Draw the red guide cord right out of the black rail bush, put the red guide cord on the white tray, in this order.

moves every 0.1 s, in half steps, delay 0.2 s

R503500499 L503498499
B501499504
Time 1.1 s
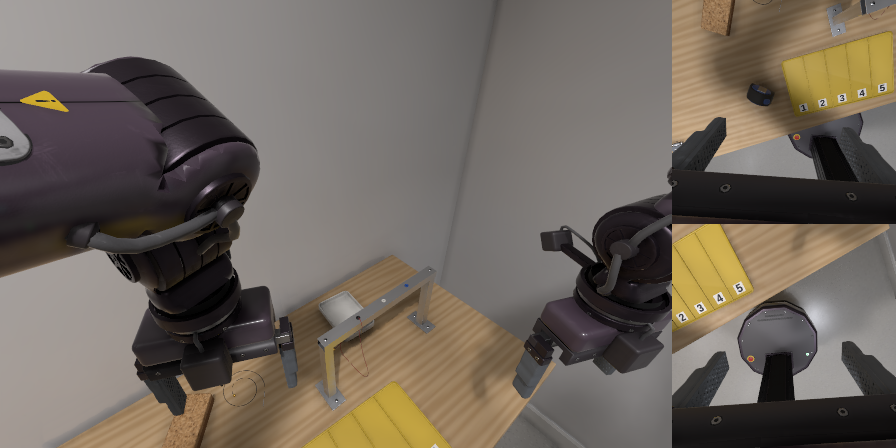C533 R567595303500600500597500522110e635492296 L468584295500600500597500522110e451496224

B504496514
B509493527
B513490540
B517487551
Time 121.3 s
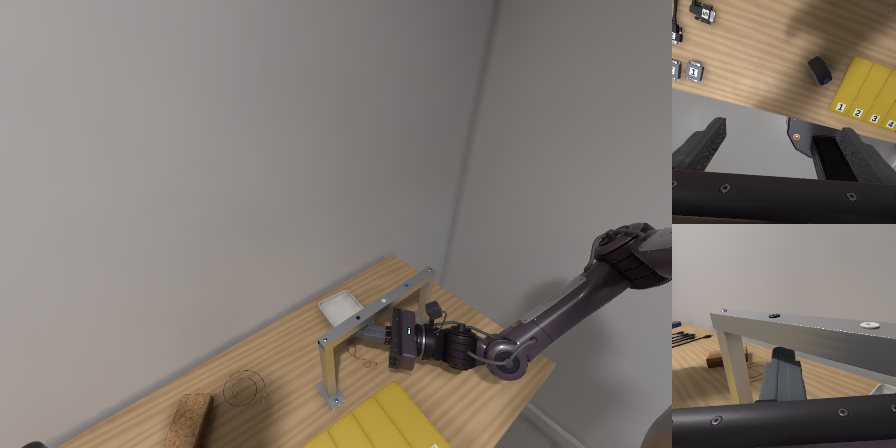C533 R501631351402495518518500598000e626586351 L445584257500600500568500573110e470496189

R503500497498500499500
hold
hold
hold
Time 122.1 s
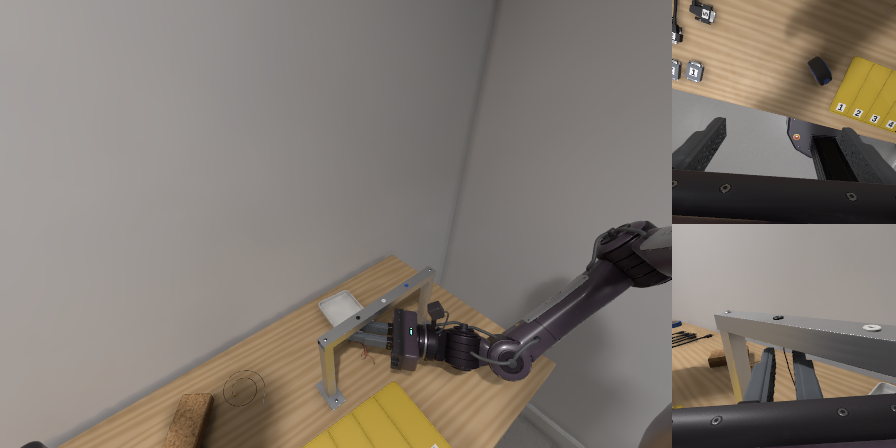C533 R502631351402495518518501598016e626586351 L445584257500600500568500573110e470496189

hold
hold
hold
hold
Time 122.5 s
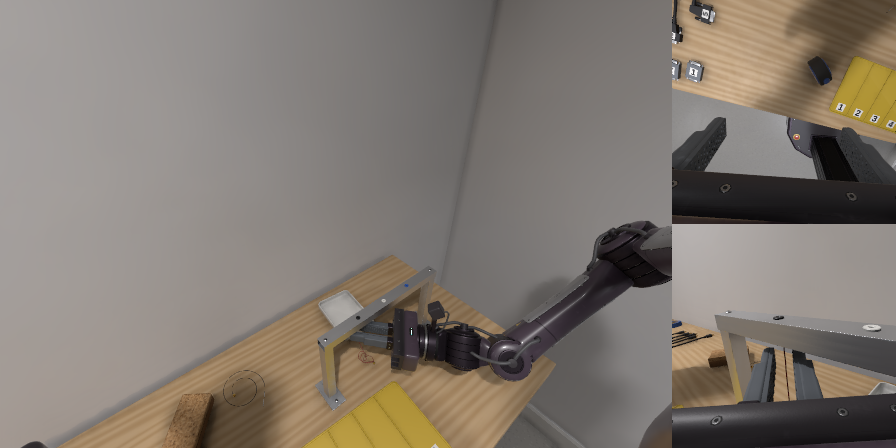C533 R502631351402495518518501598016e626586351 L445584257500600500568500573110e470496189

hold
hold
hold
hold
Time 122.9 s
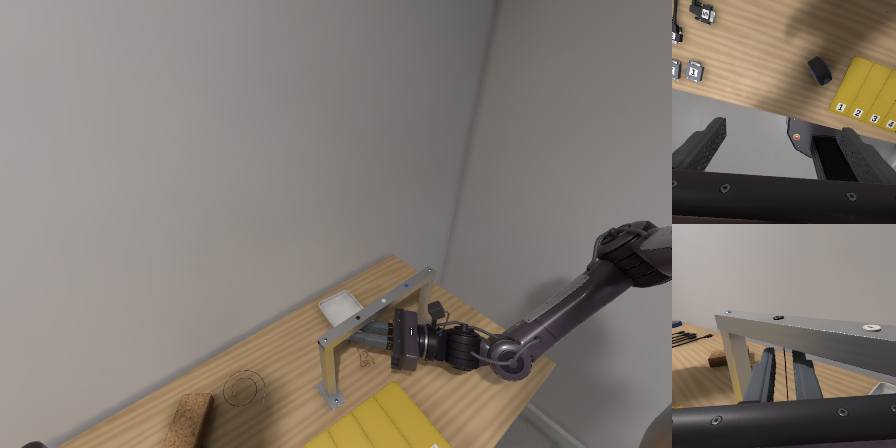C533 R502631351402495518518501598016e626586351 L445584257500600500568500573110e470496189

hold
hold
hold
hold
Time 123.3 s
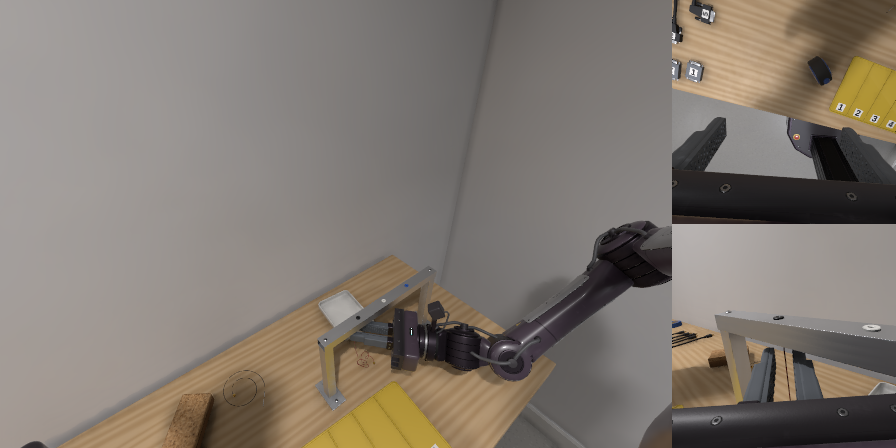C533 R502631351402495518518501598016e626586351 L445584257500600500568500573110e470496189

hold
R503498499
R506494500
R510490501
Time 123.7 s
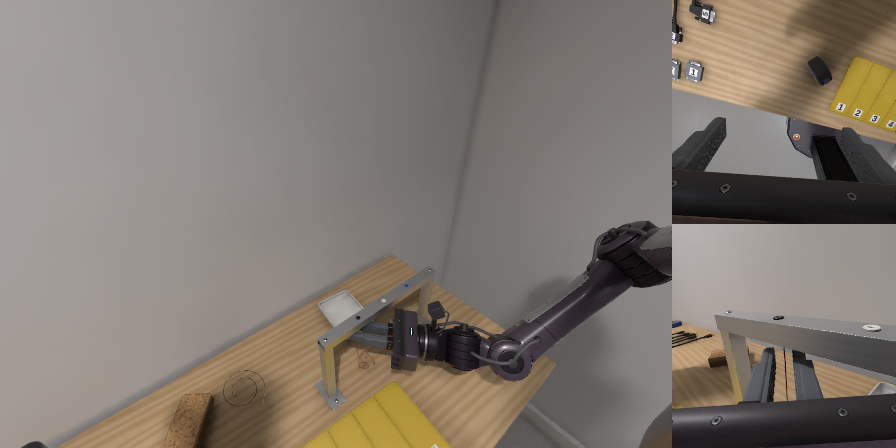C533 R502631351402495518518501598016e626586351 L445584257500600500568500573110e470496189

R510488501
R506490500503500499500
R504492499
R503494499
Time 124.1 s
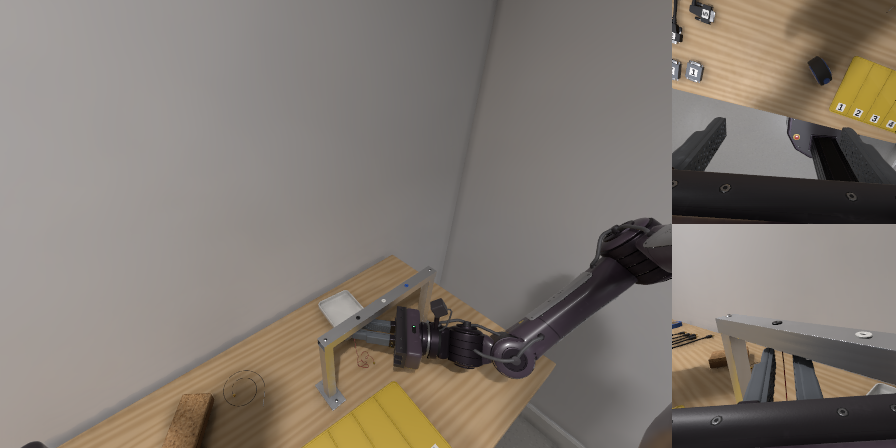C533 R503629351402495518518500598016e628584352 L445584257500600500568500573110e470496189

R503496499
hold
hold
R501498498499500502484
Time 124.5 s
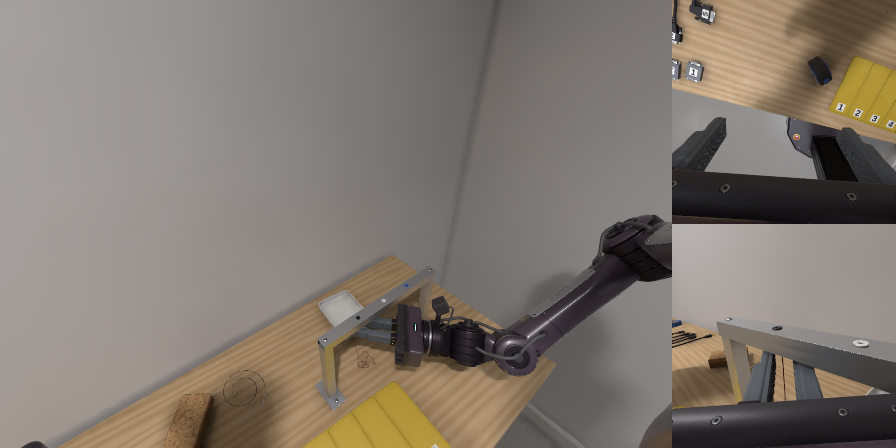C533 R503628351402496518518499598016e628583352 L445584257500600500568500573110e470496189

hold
hold
hold
hold
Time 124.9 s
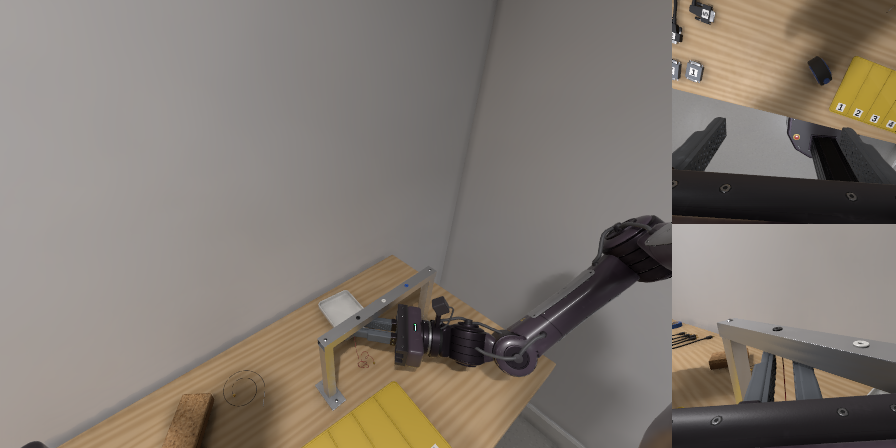C533 R503628351402495518518500598002e628584352 L445584257500600500568500573110e470496189

hold
hold
R503498499
R501498496
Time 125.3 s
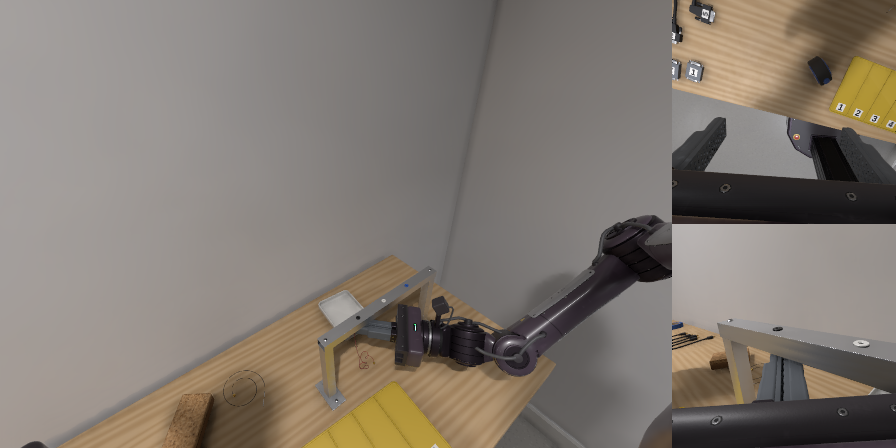C533 R503628351402495518518500598001e628584352 L445584257500600500568500573110e470496189

R502498494
R501498492
R501498490
R500498487
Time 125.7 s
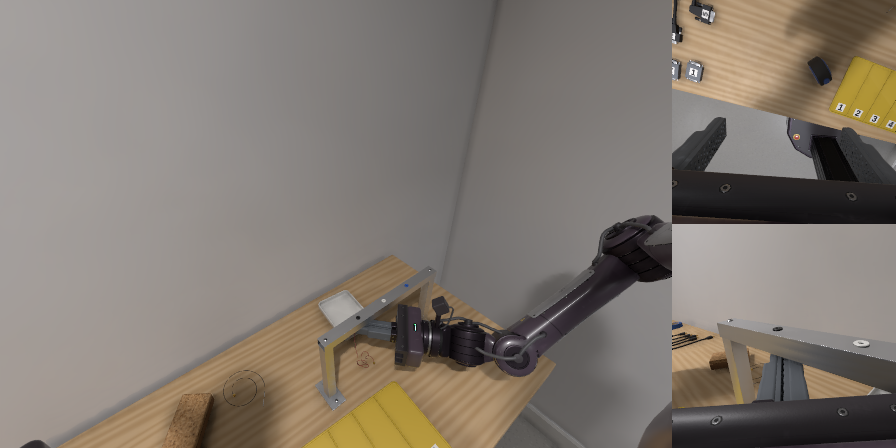C533 R503628351402495519519500598001e628584352 L445584258500600500568500573110e470496189

hold
hold
hold
hold
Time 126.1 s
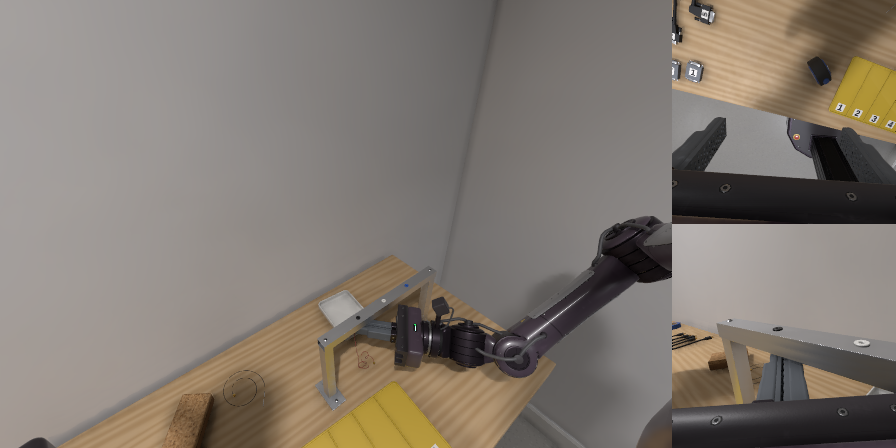C533 R503628351402495519519500598001e628584352 L445584258500600500568500573110e470496189

hold
R501498485
R500498483
R500498481
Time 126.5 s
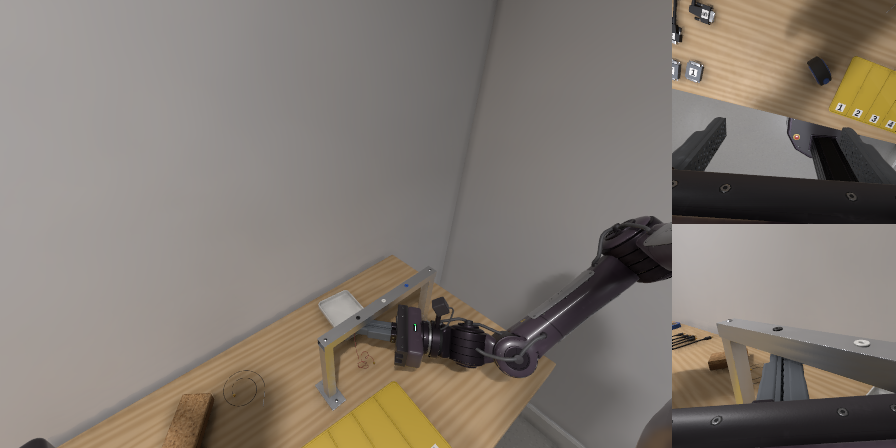C533 R503628351402495519519500598001e628584352 L445584258500600500568500573110e470496189

R499498478
hold
hold
hold
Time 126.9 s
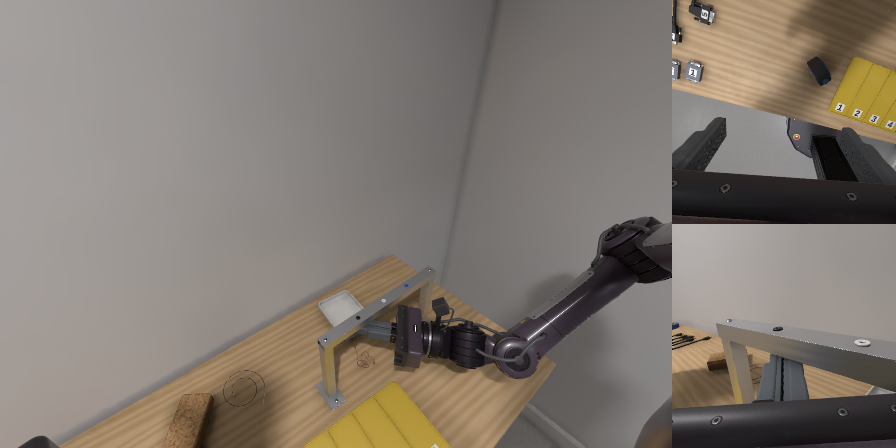C533 R503628351402495520520500598001e628584351 L445584258500600500568500573110e470496189

hold
hold
hold
hold
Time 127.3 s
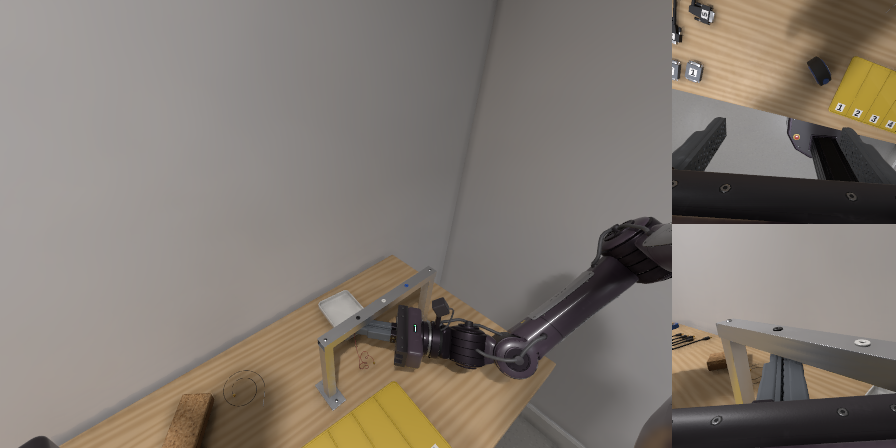C533 R503628351402495520520500598001e628584351 L445584258500600500568500573110e470496189

hold
hold
hold
R500498483
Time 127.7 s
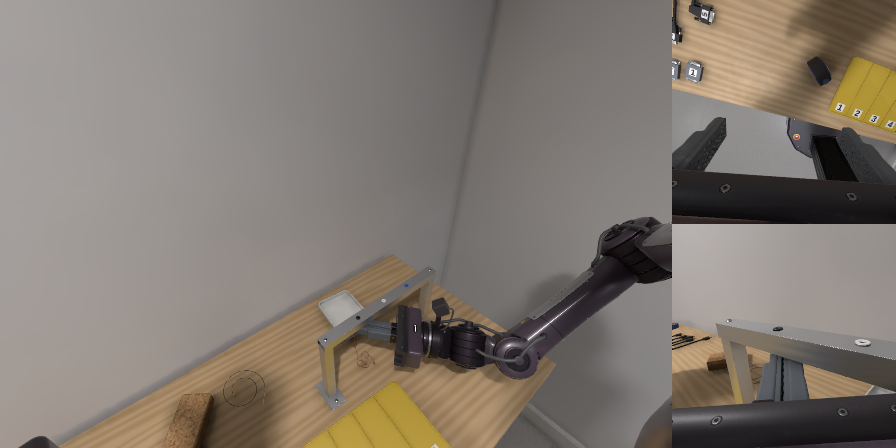C533 R503628351402495520520500598001e628584351 L445584258500600500568500573110e470496189

R501498490
R500500494
R499502497
R498502499
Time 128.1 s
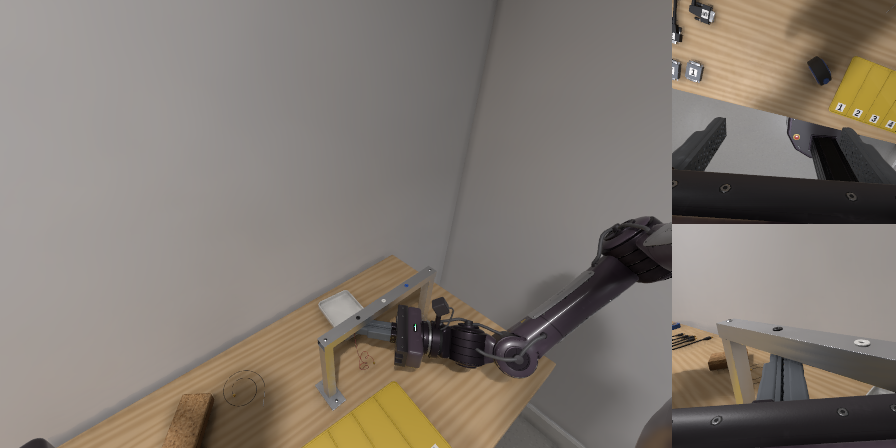C533 R503628351402495519519501598001e628584352 L445584257500600500568500574110e470496189

R496504501501500498500
R496506501501508498500
R497506503503518499500
R497506503503522499500
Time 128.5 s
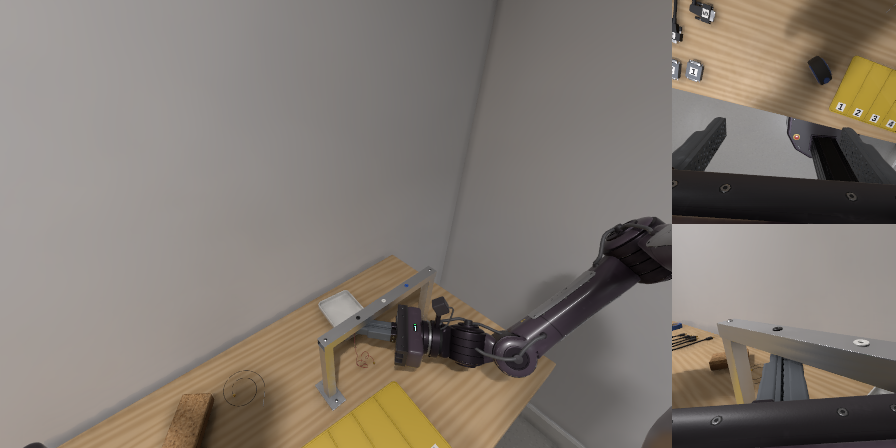C533 R503628351402495521521501598001e628585351 L445584257500600500568500573110e470496189

R497506503501522496500e483522488
R498504506501520496500
R498504506501520498500
R497504508501522498500
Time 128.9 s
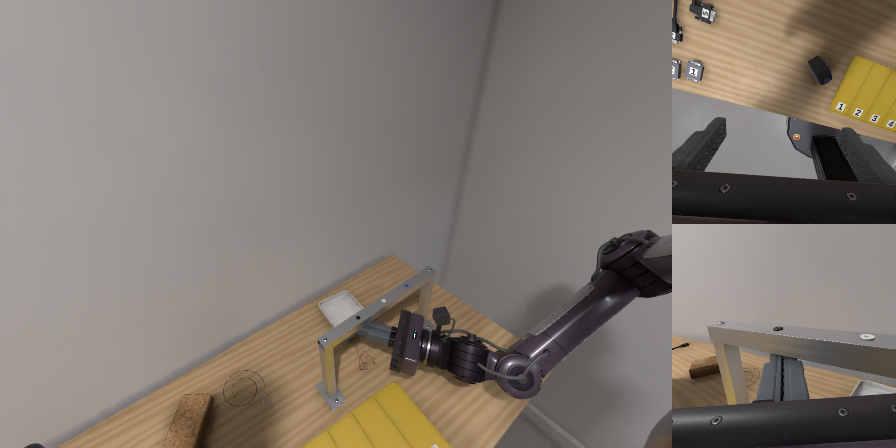C533 R503628351407495537537501593001e625590348 L445584257500600500568500573110e470496189

R499504508501520496500
R499504508501512496500
hold
R498504506501494498500
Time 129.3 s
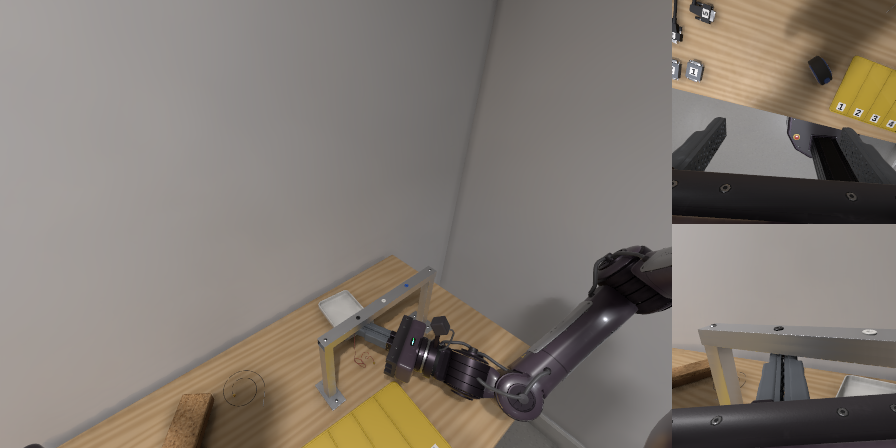C533 R503628351412495547547501588001e623594344 L445584257500600500568500573110e470496189

R496504505501484498500
R497504503501480498500
R497504503501478498500
R497504501501478496500
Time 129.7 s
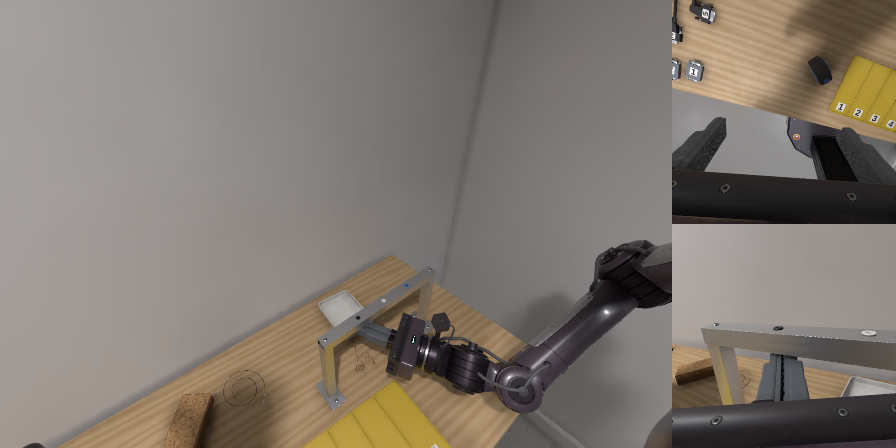C533 R503628351407494535535501594001e625591347 L445584257500600500568500573110e470496189

R496504501501480496500
R496504499501480498500
R496504499501480498500
R496504499501488496500
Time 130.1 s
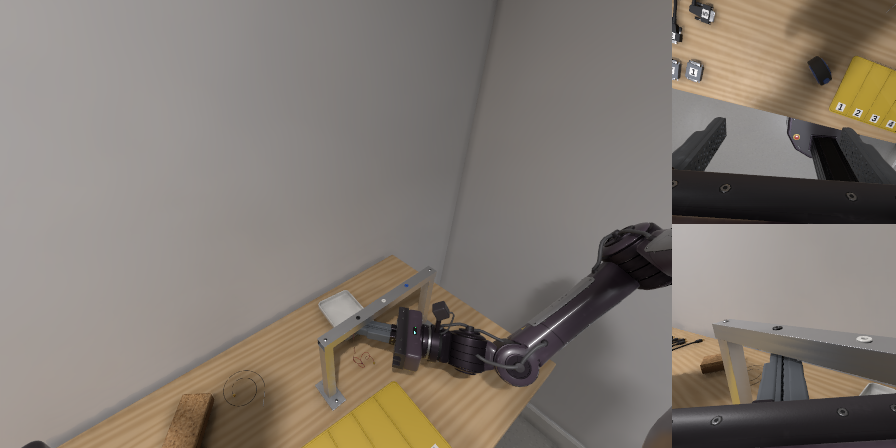C533 R503628351402494519519501598000e627585351 L445584258500600500568500573110e470496189

hold
R498504499501500498500
hold
hold
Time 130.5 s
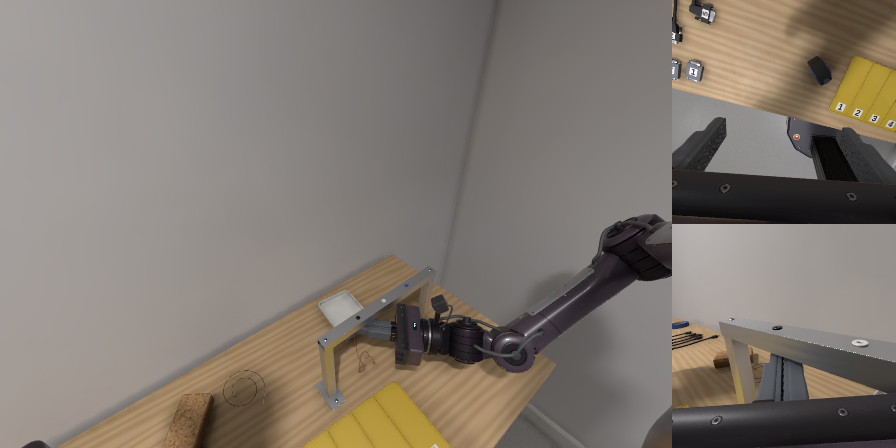C533 R503628351401495515515500599000e628583352 L445584257500600500568500573110e470496189

hold
hold
hold
hold
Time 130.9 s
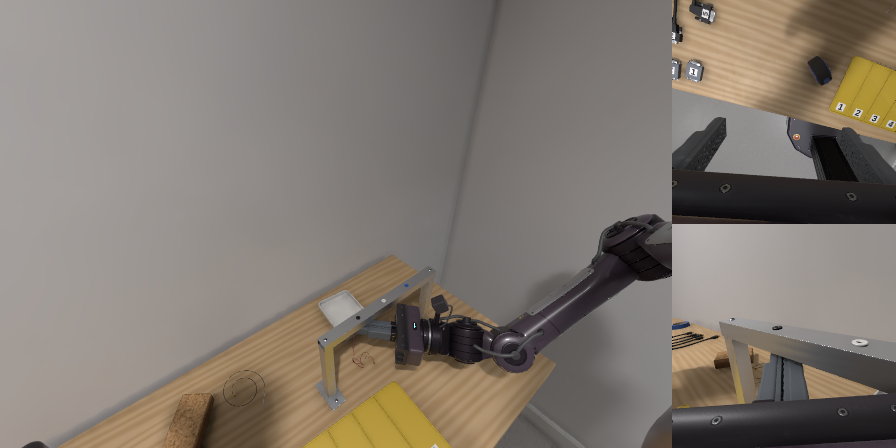C533 R503628351401495515515500599000e628583352 L445584257500600500568500573110e470496189

hold
hold
hold
hold
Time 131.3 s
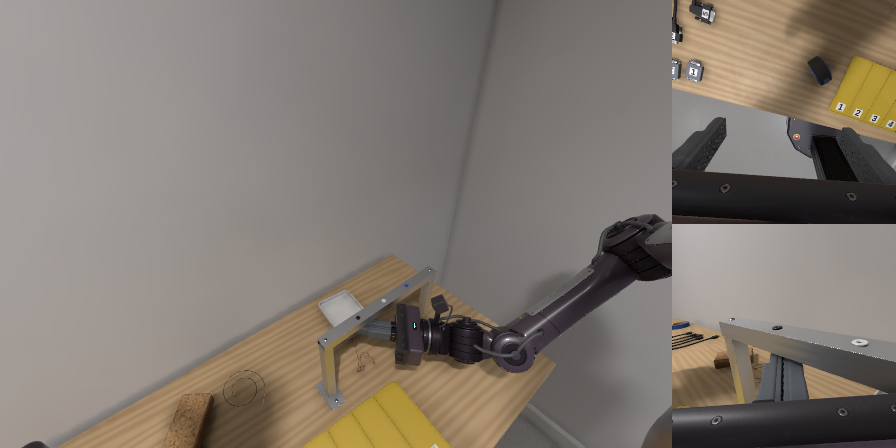C533 R503628351401495515515500599000e628583352 L445584257500600500568500573110e470496189

hold
hold
hold
hold
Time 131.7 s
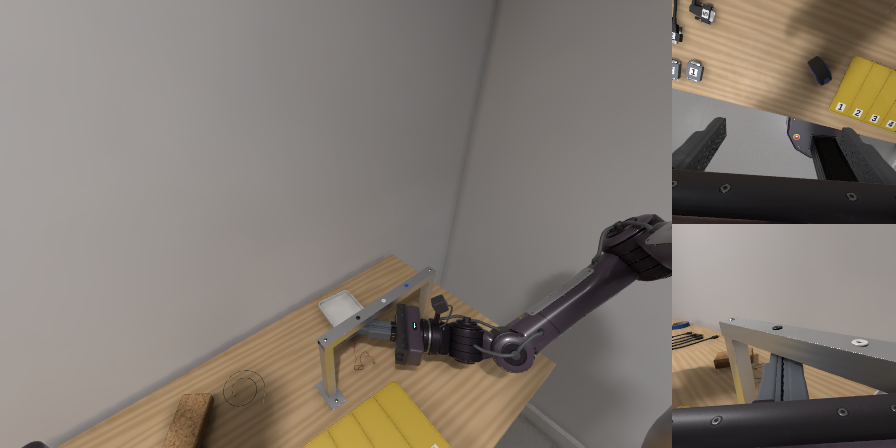C533 R503628351401495515515501599000e628583352 L445584257500600500568500573110e470496189

hold
hold
hold
hold
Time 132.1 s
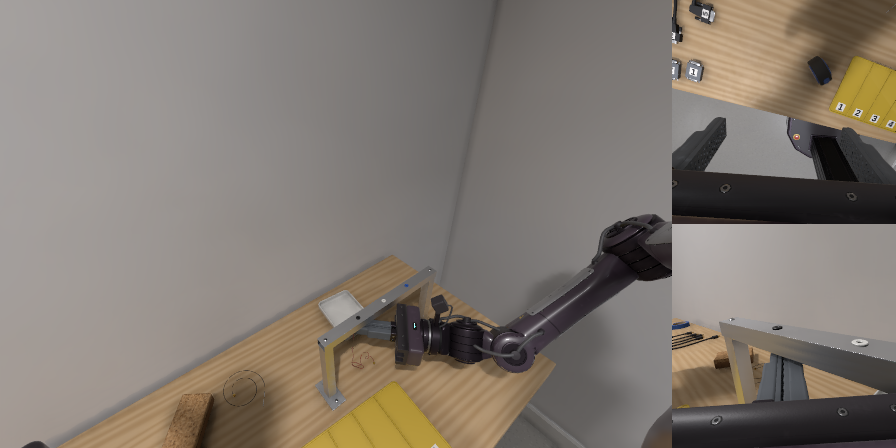C533 R503628351401495515515501599000e628583352 L445584257500600500568500573110e470496189

hold
hold
hold
hold
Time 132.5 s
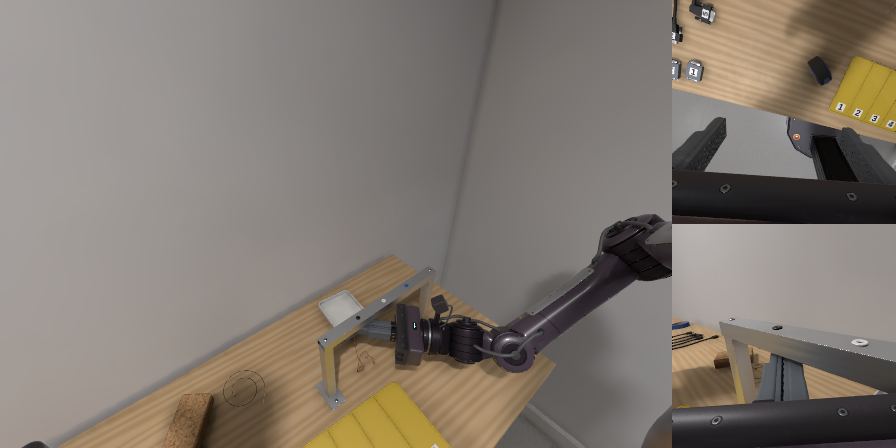C533 R503628351401495515515501599000e628583352 L445584257500600500568500573110e470496189

hold
hold
hold
hold
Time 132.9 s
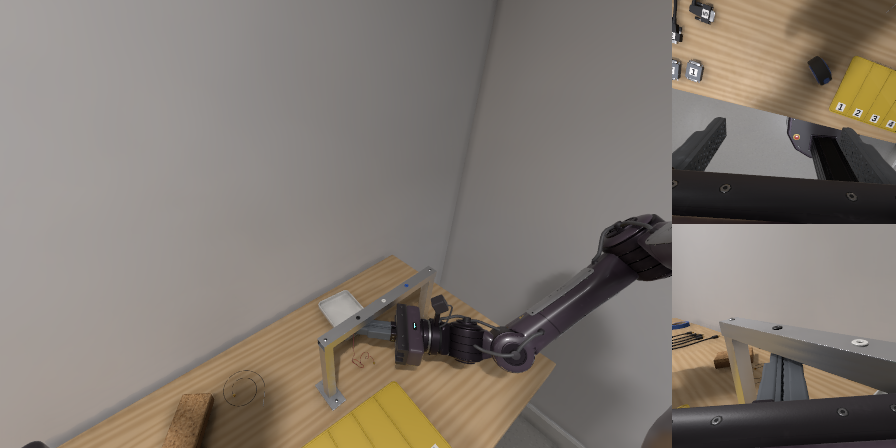C533 R503628351401495515515501599000e628583352 L445584257500600500568500573110e470496189

hold
hold
hold
hold
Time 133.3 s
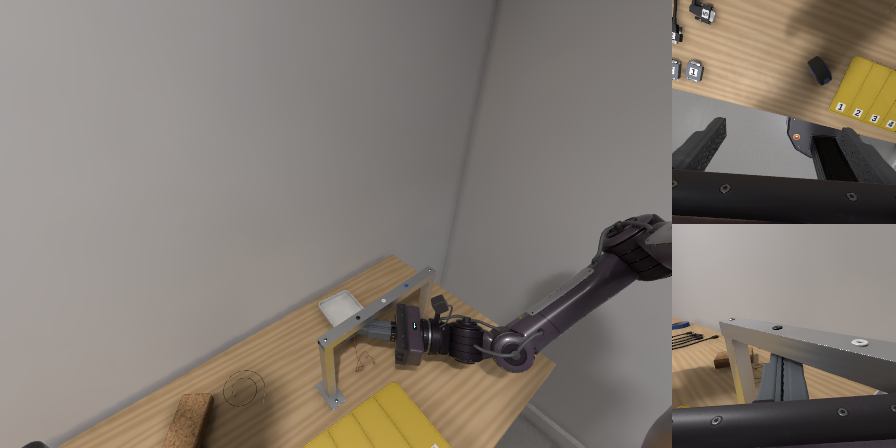C533 R503628351401495515515501599000e628583352 L445584257500600500568500573110e470496189

hold
hold
hold
hold
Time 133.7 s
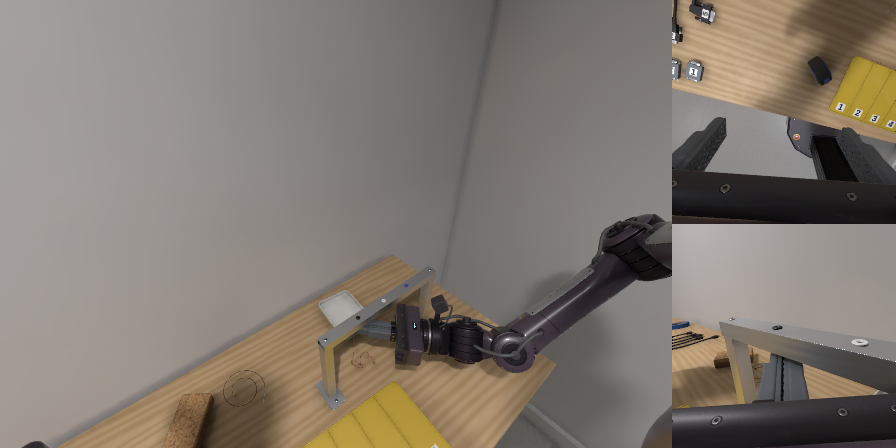C533 R503628351401495515515501599000e628583352 L445584257500600500568500573110e470496189

hold
hold
hold
hold
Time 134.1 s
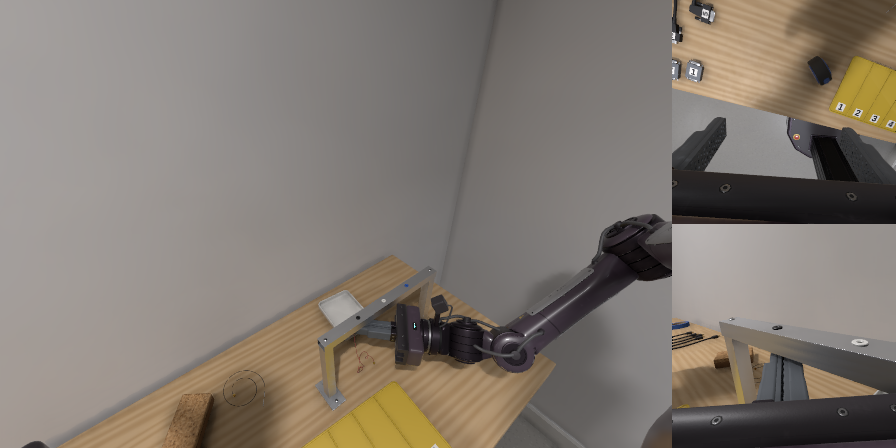C533 R503628351401495515515501599000e628583352 L445584257500600500568500573110e470496189

hold
hold
hold
hold
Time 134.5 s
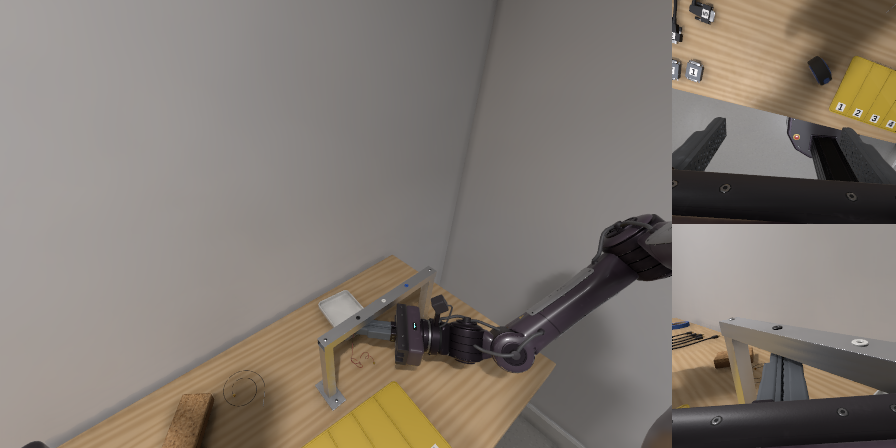C533 R503628351401495515515501599000e628583352 L445584257500600500568500573110e470496189

hold
hold
R497504503501518498500
R496504505501534498500
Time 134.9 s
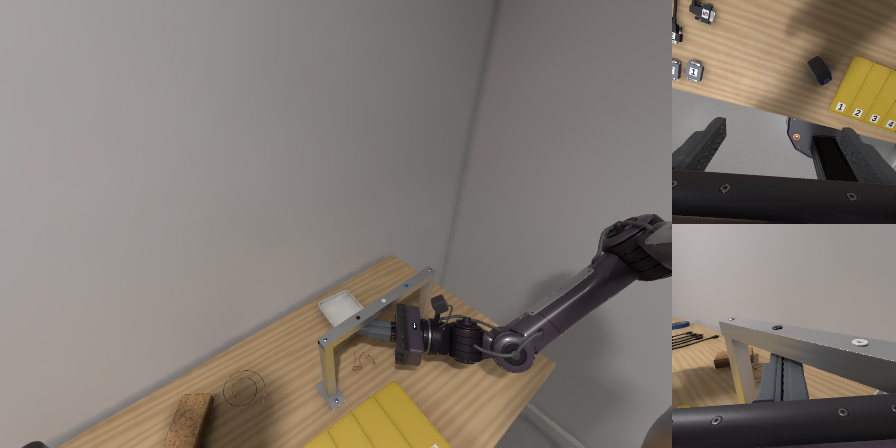C533 R503628351401495516516500599000e628583352 L445584257500600500568500573110e470496189

R495504507503536499500e478540473
R497504509503536499500e474540472
R497504509501536498500
R498504512501536498500
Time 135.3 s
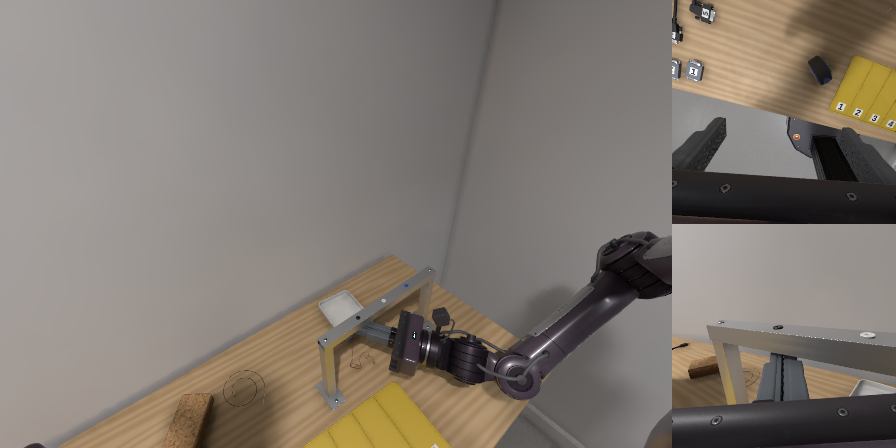C533 R503628351410494542542501591001e624591347 L445584257500600500568500573110e470496189

R500504513501534498500
R500504513501532496500
R500504513501522496500
R500502513501506498500
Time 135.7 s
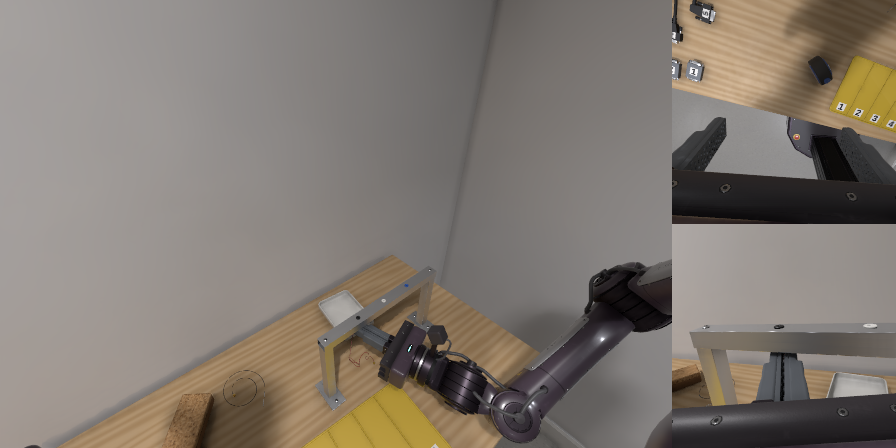C533 R503628352421495561561501579001e618601337 L445584257500600500568500573110e470495189

R499502510501488498500
R497502508501474498500
R495502507501468498500
R496502505501468498500
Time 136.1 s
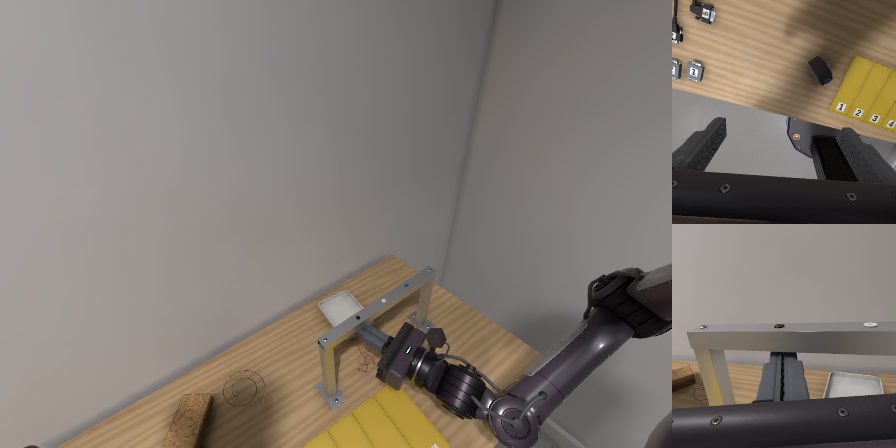C533 R503629352414494551551501586001e621598340 L445584257500600500568500573110e470495190

R495502502501468498500e515456541
R495502502501468498500
R496502501501468498500
R496502499501472498500
